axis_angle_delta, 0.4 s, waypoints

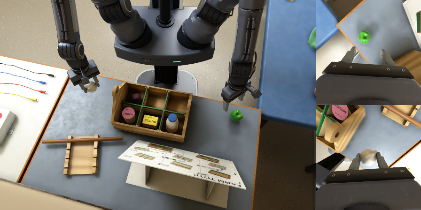R 344 -301 974, 9 5 -99, 55 -84 0, 47. L 379 301 926, 15 10 -98, 61 -79 1, 75. Base. Camera 860 35 1892, -43 -5 -90, -5 100 -3

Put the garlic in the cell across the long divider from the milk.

right position: 0.1 5.2 6.0; rotation: 0.03 0.07 1.00 0.4; gripper: 4.5
left position: 0.5 3.0 -3.3; rotation: 0.53 -0.33 -0.78 3.8
